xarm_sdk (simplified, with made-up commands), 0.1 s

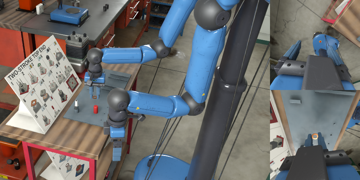R 486 -65 856, 0 0 -100, -100 -5 0, 21. L 347 348 940, 0 0 -100, 17 -99 0, 94. Base. Camera 309 1145 1775, -1 -81 -58, -100 -4 8
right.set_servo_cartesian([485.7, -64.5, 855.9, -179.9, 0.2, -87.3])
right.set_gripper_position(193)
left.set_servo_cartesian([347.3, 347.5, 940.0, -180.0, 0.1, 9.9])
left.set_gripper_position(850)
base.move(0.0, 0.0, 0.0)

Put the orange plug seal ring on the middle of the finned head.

right.set_servo_cartesian([502.7, -101.6, 885.6, -179.9, 0.2, -91.8])
right.set_gripper_position(1)
left.set_servo_cartesian([347.5, 347.0, 940.1, -179.9, 0.1, 9.9])
base.move(0.0, 0.1, 0.0)
